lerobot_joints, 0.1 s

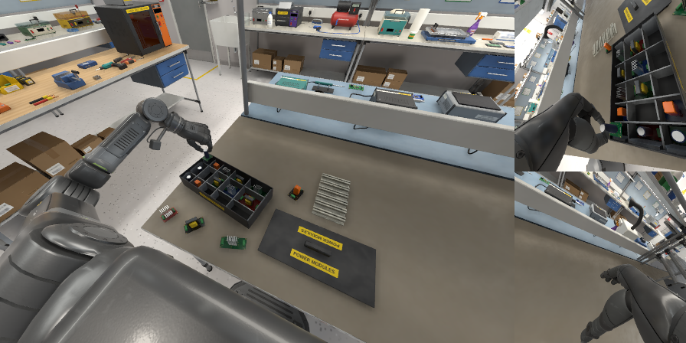R joints 136 84 -106 120 -105 95 -121, 380 -423 1174, 0 0 -100, 88 -48 0, 96, tips 15 -12 123, 21 106 124, 4 106 125, -13 107 122, -28 104 102. L joints 18 64 -4 95 91 -74 -66, 447 422 961, 26 11 -96, -39 92 0, 5, tips 15 -32 124, 16 -59 125, 7 -45 62, -10 -43 56, -22 -42 51. Torso joints 335. Base. Head 23 49. Camera 69 31 1423, 59 26 -76, 40 -92 -1
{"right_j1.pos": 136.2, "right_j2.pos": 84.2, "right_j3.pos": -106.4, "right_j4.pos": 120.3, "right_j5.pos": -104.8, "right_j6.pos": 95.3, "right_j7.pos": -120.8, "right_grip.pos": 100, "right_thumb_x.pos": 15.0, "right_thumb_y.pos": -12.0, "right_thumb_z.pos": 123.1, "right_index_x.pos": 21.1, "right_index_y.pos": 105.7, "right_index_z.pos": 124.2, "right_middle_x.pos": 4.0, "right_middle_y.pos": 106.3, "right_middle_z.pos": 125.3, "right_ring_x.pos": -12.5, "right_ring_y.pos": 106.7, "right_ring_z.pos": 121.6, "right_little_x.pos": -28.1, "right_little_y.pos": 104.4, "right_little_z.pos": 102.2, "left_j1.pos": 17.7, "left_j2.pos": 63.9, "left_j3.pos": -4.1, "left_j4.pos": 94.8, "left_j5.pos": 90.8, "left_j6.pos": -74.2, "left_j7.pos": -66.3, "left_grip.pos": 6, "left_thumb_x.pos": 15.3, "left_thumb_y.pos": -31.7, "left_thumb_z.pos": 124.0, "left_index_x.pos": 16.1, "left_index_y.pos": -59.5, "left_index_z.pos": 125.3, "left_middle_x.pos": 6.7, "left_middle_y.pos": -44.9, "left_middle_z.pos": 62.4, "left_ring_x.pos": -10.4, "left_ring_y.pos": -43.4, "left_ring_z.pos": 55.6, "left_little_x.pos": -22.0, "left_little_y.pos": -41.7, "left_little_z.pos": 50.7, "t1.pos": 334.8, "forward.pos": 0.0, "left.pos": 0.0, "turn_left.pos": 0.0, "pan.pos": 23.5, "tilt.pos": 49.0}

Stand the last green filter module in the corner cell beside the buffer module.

{"right_j1.pos": 136.2, "right_j2.pos": 84.2, "right_j3.pos": -106.4, "right_j4.pos": 120.3, "right_j5.pos": -104.8, "right_j6.pos": 95.3, "right_j7.pos": -120.8, "right_grip.pos": 100, "right_thumb_x.pos": 14.9, "right_thumb_y.pos": -12.0, "right_thumb_z.pos": 123.1, "right_index_x.pos": 21.1, "right_index_y.pos": 105.6, "right_index_z.pos": 124.3, "right_middle_x.pos": 3.9, "right_middle_y.pos": 106.3, "right_middle_z.pos": 125.3, "right_ring_x.pos": -12.6, "right_ring_y.pos": 106.7, "right_ring_z.pos": 121.6, "right_little_x.pos": -28.2, "right_little_y.pos": 104.3, "right_little_z.pos": 102.2, "left_j1.pos": 17.6, "left_j2.pos": 63.4, "left_j3.pos": -4.7, "left_j4.pos": 94.1, "left_j5.pos": 90.9, "left_j6.pos": -74.4, "left_j7.pos": -69.1, "left_grip.pos": 0, "left_thumb_x.pos": 16.3, "left_thumb_y.pos": -37.7, "left_thumb_z.pos": 122.0, "left_index_x.pos": 16.9, "left_index_y.pos": -53.1, "left_index_z.pos": 123.2, "left_middle_x.pos": 6.7, "left_middle_y.pos": -44.9, "left_middle_z.pos": 63.4, "left_ring_x.pos": -10.4, "left_ring_y.pos": -42.4, "left_ring_z.pos": 56.6, "left_little_x.pos": -22.0, "left_little_y.pos": -41.7, "left_little_z.pos": 51.7, "t1.pos": 334.8, "forward.pos": 0.0, "left.pos": 0.1, "turn_left.pos": 0.0, "pan.pos": 23.4, "tilt.pos": 48.9}
